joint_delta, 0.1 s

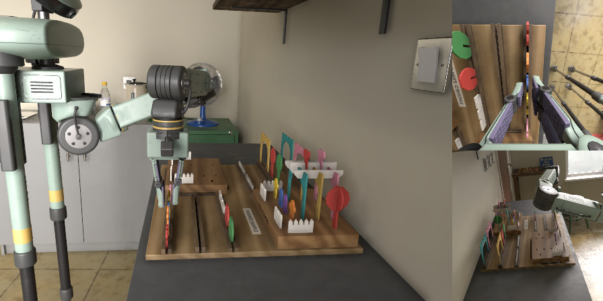R joints -12 110 75 116 65 94 -17, 483 -312 85, 0 1 -100, -100 1 0, 16. Torso joints 602. Base. Camera 501 -1075 386, 13 96 -25, 99 -13 3

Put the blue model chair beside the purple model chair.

R496485521521524478494500 B500500500
